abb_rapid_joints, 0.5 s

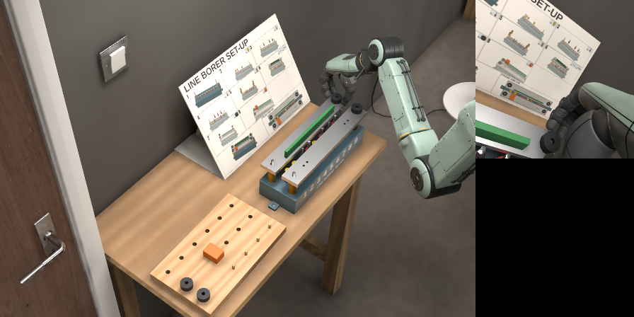R joints 45 14 104 12 -82 -18, 524 -351 143, 0 0 -100, 91 -41 0, 31, tips 14 30 148, 32 82 150, 7 79 149, -13 51 70. Torso joints 721. Base. Camera 71 1035 1426, 33 -59 -73, -87 -49 0
MoveAbsJ [44.6,13.7,103.7,12.3,-82.1,-18.1], vmax, fine, tool0;
g_MoveTo 31.5;
Set_thumb [14.0,30.1,147.8];
Set_index [31.9,82.3,149.7];
Set_middle [7.3,79.1,149.0];
Set_ring [-13.3,51.1,69.6];
Set_torso [721.0];
Set_base [0.0,0.0,0.0];

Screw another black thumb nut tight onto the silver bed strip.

MoveAbsJ [44.1,14.7,106.8,11.9,-86.1,-16.8], vmax, fine, tool0;
g_MoveTo 37.3;
Set_thumb [19.3,27.8,148.8];
Set_index [30.8,84.2,149.7];
Set_middle [8.5,84.4,150.0];
Set_ring [-13.2,48.4,79.0];
Set_base [0.1,0.0,0.0];
